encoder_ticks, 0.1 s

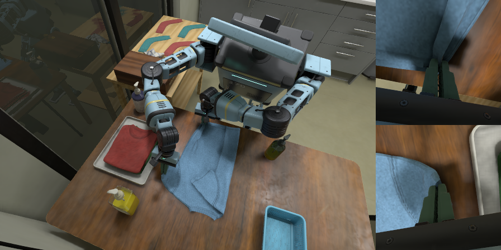R joints 123 33 -99 80 -102 66 -136, 673 -194 42, 33 4 -94, 13 -99 0, 2. L joints 127 -13 -103 99 91 -75 118, 319 -141 21, 0 -1 -100, 13 -99 1, 4. Torso joints 308. Base. Camera 924 11 871, -53 -22 -82, -43 90 4
3453,2418,916,2960,885,2802,502,2,3490,1903,876,3171,3085,1191,3395,4,308,0,0,2048

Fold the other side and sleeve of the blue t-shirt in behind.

3469,2410,924,2963,895,2823,508,0,3494,1906,881,3175,3088,1187,3396,6,308,0,0,2048
